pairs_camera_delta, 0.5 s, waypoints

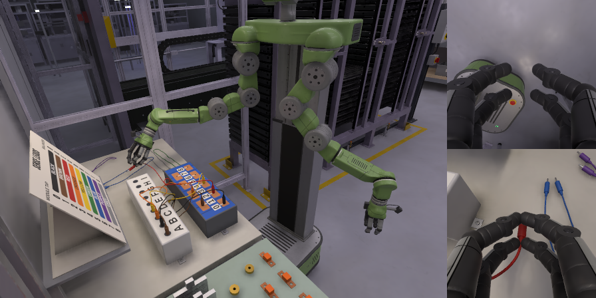R -442 65 1292, -44 89 -13, -76 -29 58, 0, tips 18 -6 147, 18 5 147, -18 6 147, -18 -10 147. L 658 351 1174, 6 87 48, -35 47 -81, 24, tips 18 20 146, 18 -20 147, -18 -20 147, -18 20 147. Base. Camera 1586, -6 -87 -49

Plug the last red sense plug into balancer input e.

R: position x=+11 y=-14 z=-42 rotation rx=+9.5 ry=-27.0 rz=-21.2 thumb thumb_x=+0 thumb_y=+10 thumb_z=-4 index index_x=+0 index_y=-13 index_z=-6 middle middle_x=+0 middle_y=-15 middle_z=-8 ring ring_x=+0 ring_y=+16 ring_z=-8 | L: rotation rx=+0.1 ry=+0.1 rz=+0.0 grip=-1 index index_x=+0 index_y=+0 index_z=+0 middle middle_x=+0 middle_y=+0 middle_z=+0 ring ring_x=+0 ring_y=+0 ring_z=+0 | base forward=+0 left=+0 turn_left=-0.1
